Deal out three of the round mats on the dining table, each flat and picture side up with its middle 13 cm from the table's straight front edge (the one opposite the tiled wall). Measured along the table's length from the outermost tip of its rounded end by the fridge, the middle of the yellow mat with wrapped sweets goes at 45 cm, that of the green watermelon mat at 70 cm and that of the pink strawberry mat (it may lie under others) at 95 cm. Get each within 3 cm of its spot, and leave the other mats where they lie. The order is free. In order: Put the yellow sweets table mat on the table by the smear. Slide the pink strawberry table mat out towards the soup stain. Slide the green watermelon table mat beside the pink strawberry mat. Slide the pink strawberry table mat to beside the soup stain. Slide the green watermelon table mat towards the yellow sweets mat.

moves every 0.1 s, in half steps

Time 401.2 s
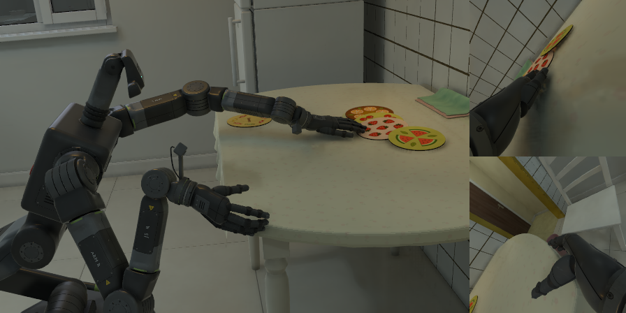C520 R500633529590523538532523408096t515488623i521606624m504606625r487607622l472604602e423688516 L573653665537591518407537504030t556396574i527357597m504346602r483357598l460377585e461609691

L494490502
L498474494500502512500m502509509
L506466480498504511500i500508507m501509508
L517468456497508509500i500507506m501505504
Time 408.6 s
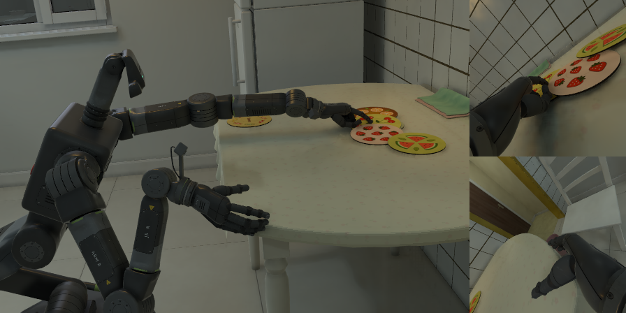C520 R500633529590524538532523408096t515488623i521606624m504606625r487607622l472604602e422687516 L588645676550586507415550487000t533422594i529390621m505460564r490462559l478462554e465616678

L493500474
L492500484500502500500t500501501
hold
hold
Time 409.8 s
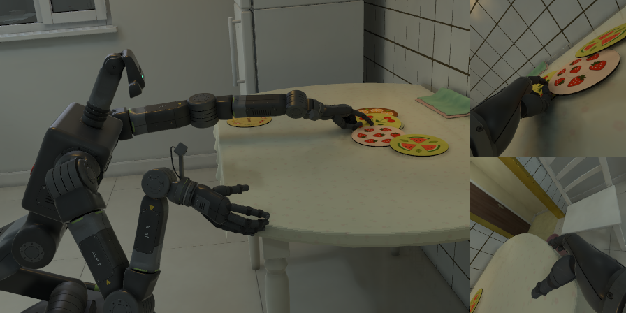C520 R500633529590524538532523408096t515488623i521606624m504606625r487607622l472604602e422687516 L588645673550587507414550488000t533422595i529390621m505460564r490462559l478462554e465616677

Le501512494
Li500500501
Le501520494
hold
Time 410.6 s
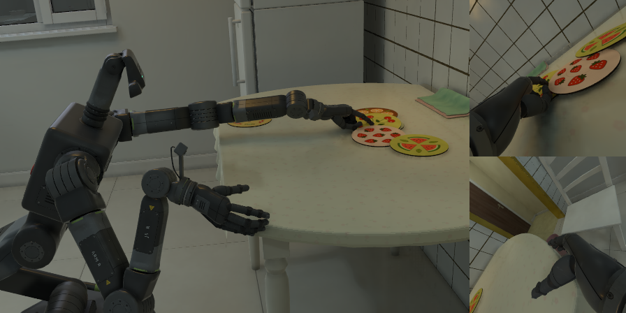C520 R500633529590524538532523408096t515488623i521606624m504606625r487607622l472604602e422687516 L588645673550587507414550488000t533422595i529389621m505460564r490462559l478462554e465621676

Lt499500500i500501500e503518486
hold
L493498500e504516483
Le502512482
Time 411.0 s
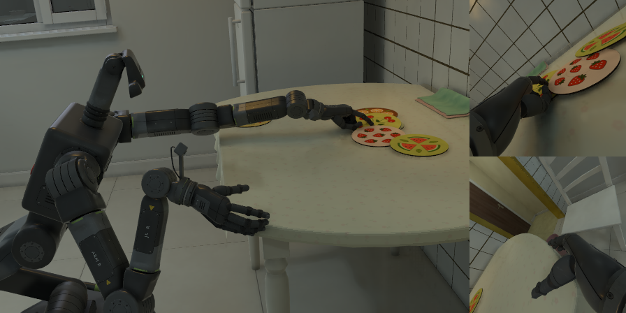C520 R501633529590524538532523408096t515488623i521606624m504606625r487607622l472604602e422687516 L588645673549587507414550488000t532422595i529390621m505460564r490462559l478462554e465624675

L496498501500502500500
L496498498500504500500t501500500
L495496496500508500500
L494498494499512503500
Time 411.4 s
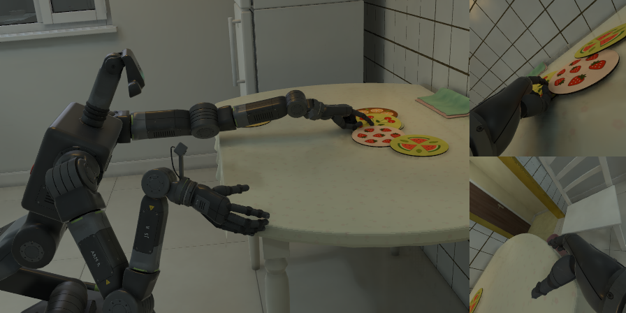C520 R500633529590524538532523408096t515488623i521606624m504606625r487607622l472604602e422687517 L588645672549587505414550490000t532422594i529390621m505460564r490462559l478462554e465624673

L496498491499514503500e504482483
L496498483499514503500e504474473
L495502477501514502500e503476475
L494500473500512500500e501478476
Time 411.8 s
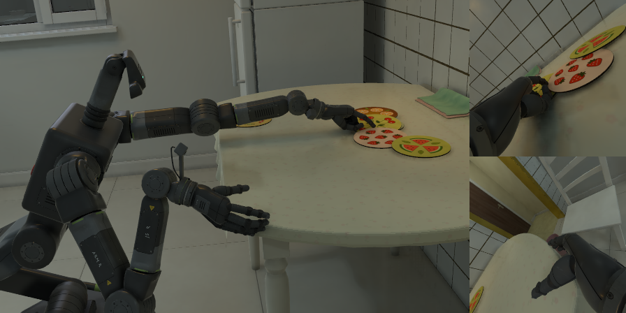C520 R501633529590524538532523408096t515488623i521606624m504606625r487607622l472604602e423688516 L589645669548588501412548498000t533422594i529390621m505460564r490462559l478462554e466620670

L491502468500510500500e501484476
L490504466500508500500i500501501e502492477
L492502465501506502500
L491502468e501514494
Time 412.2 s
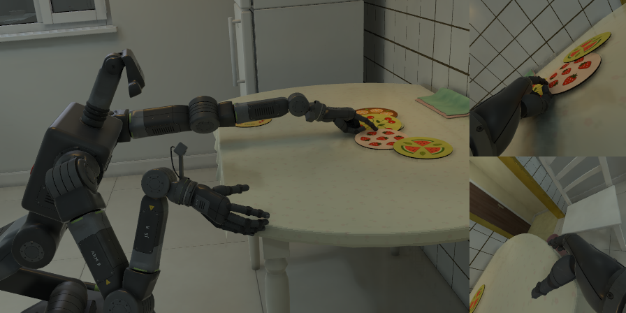C520 R500632529590523538532523408096t515488623i521606624m504606625r487607622l472604602e422687516 L589646663548588498412548504000t533422594i529389621m505460564r490462559l478462554e466617665

L493498474498502501500e501526509
L489482486e499524520
L483470492499502503500i501502501e499520527
L474454481501504504500e498516530
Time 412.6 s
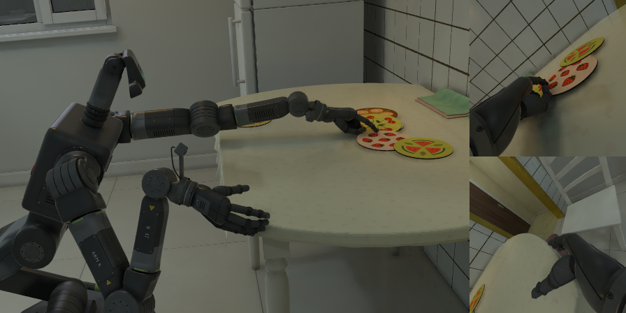C520 R501633529590524538532523408096t515488623i521606624m504606625r487607622l472604602e423687516 L588644659547588497412547504000t533422594i529390622m505460564r490462559l478462554e466621668

L464456464501506509500i500500499e498510523
L462464446500508512500
L466472441502508513500
L473482448500508512500i500499500
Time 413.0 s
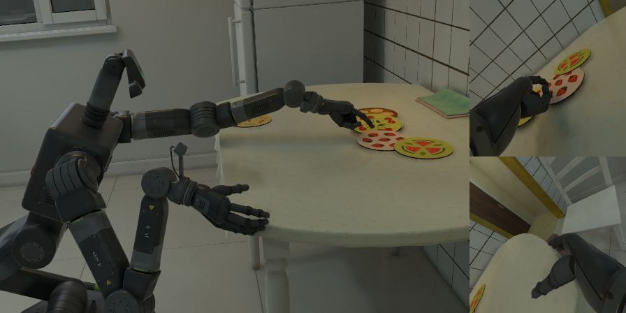C520 R500632529590523538532523408096t515488623i521606624m504606625r487607622l472604602e423687516 L582637650541591496409541509000t533422594i529391621m505460564r490462559l478462554e466622671

L481488467501506509500
L489496486
L492498495
hold
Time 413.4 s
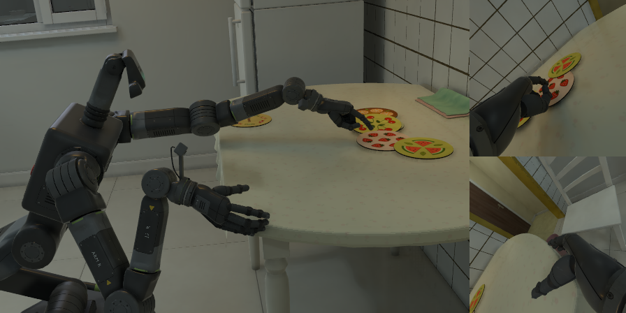C520 R501633529590524538532523408096t515488623i521606624m504606625r487607622l472604602e423687516 L580636645537593496408537511000t533422594i529390621m505460564r490462559l478462554e466621669

hold
hold
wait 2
L495498503
hold
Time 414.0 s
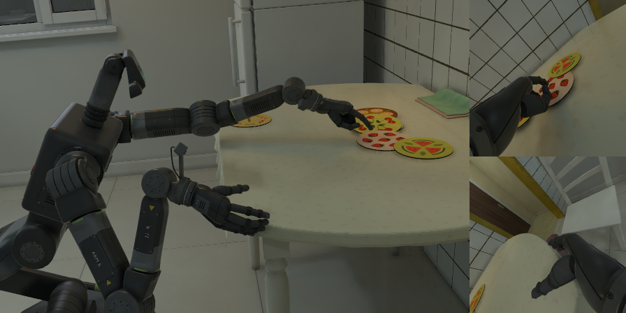C520 R501633529590524538532523408096t515488623i521606624m504606625r487607622l472604602e423687516 L580636645537593496408537511000t533422594i529390621m505460564r490462559l478462554e466621669

hold
L496498501
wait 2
L497500509499496498500
L499500524499494496500
L504504547498488494500
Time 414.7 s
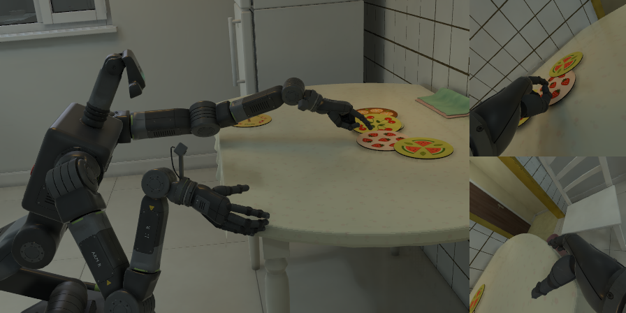C520 R500633529590524538532523408096t515488623i521606624m504606625r487607622l472604602e423687516 L580636647538592496408538509000t533422594i529390621m505460564r490462559l478462554e466622671

L511506564499484491500
L517512575498484489500
L522516578501486490500
L520524568500490493500
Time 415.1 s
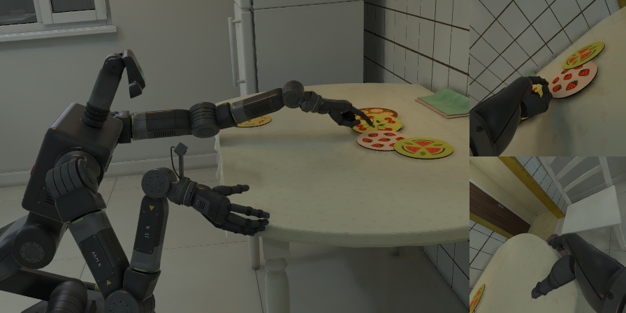C520 R500633529590524538532523408096t515488623i521606624m504606625r487607622l472604602e423687516 L584639661544590500410544500000t533422594i529390621m505460564r490462559l478462554e465624675

L516528547
L509530525
L502524511
L497516495
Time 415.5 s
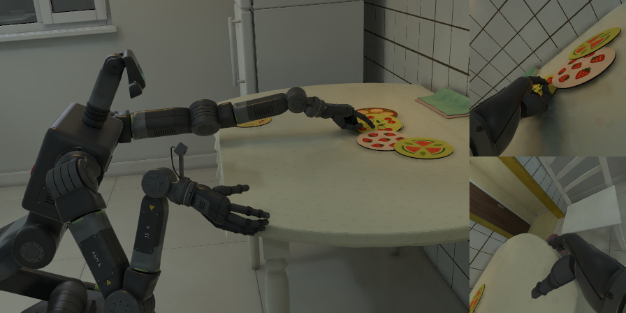C520 R501633529590524538532523408096t515488623i521606624m504606625r487607622l472604602e423687516 L587645667545589500411545498000t533422594i529390621m505460564r490462559l478462554e466621671

L494508487500502500500
L493502478500504500500
L492500477500504500500
L493502474500504500500
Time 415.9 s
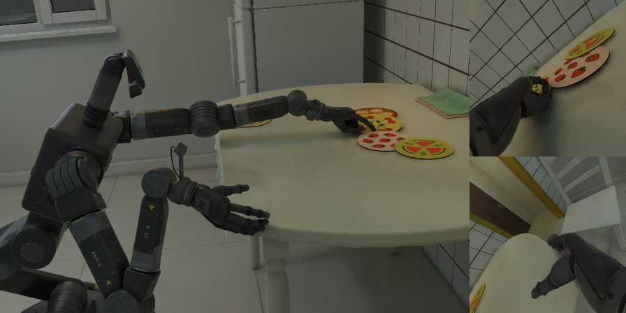C520 R500633529590524538532523408096t515488623i521606624m504606625r487607622l472604602e423687516 L588646664545589500411545500000t533422594i529390621m505460564r490462559l478462554e466622670

L494502476500504500500
L494502476500504500500
L491500479500504500500i500501500
L493500485
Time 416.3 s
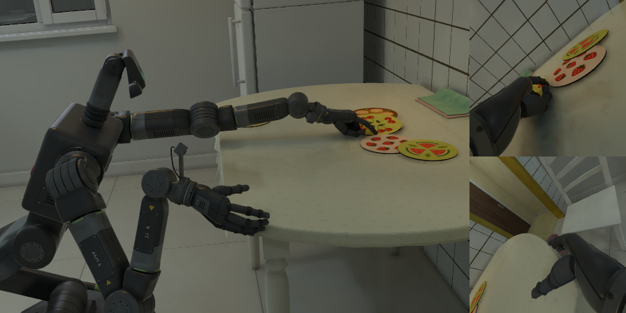C520 R500633529590524538532523408096t515488623i521606624m504606625r487607622l472604602e423687516 L588647659545589499411545502000t533422594i529390621m505460564r490462559l478462554e466622668

hold
hold
hold
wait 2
L491482501
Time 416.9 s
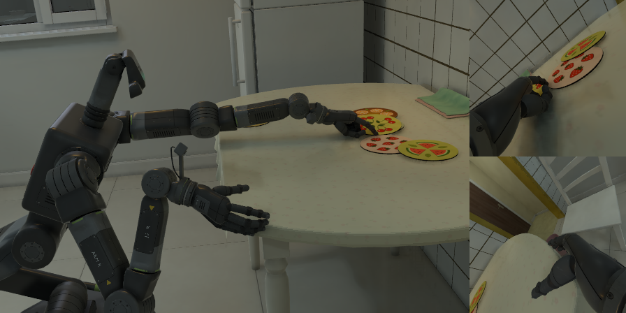C520 R500633529590524538532523408096t515488623i521606624m504606625r487607622l472604602e423687516 L588647658545589498411545503000t533422594i529390621m505460564r490462559l478462554e466621667

L487468499
L478452488502502503500
L468450473503506508500
L461452454504508514500
